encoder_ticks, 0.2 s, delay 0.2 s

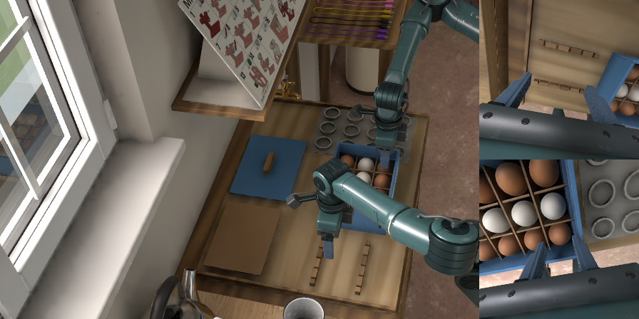R joints 106 41 -113 115 -84 74 -98, 405 -151 94, 0 0 -100, -20 -98 0, 43. L joints 106 27 -110 79 -74 80 -143, 539 143 140, 0 0 -100, -19 -98 0, 86. Torso joints 397. Base. Camera 513 1111 1428, 15 -68 -72, -99 -10 -11
3257,2510,759,3352,1095,2885,931,43,3250,2351,793,2943,1211,2963,423,86,397,0,0,2048

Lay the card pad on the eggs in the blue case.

3317,2613,759,3359,1105,2930,836,83,3251,2352,793,2944,1211,2963,423,86,397,0,0,2048
